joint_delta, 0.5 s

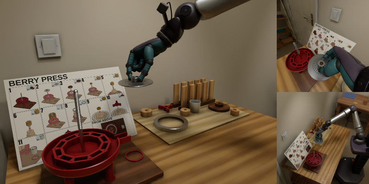R joints 53 44 69 101 -22 23 14, 586 93 273, -7 49 -87, 99 14 0, 11, tips 16 28 124, 16 64 125, 6 45 63, -10 43 56, -22 42 51. Torso joints 695. Base. Camera 187 526 402, 64 -71 -29, -75 -66 -3

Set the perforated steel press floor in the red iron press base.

R276500445371497552553489t504519494i502481494m500500500r500500500l500500500 B500500500
